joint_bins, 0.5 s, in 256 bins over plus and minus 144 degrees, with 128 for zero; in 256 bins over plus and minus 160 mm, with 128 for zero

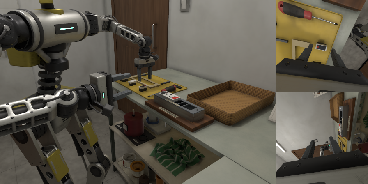R joints 17 60 -51 133 -10 2 -31, 358 -44 1030, 46 89 0, 0 0 -100, 48. L joints 93 106 -114 123 -103 72 -17, 250 445 888, 0 0 -100, -58 -82 0, 62. Torso joints 446. Base. Camera 611 -598 1246, -34 86 -37, 93 36 -2

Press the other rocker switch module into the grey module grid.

128 128 128 128 128 128 128 112 127 130 127 127 127 126 126 143 128 128 128 128
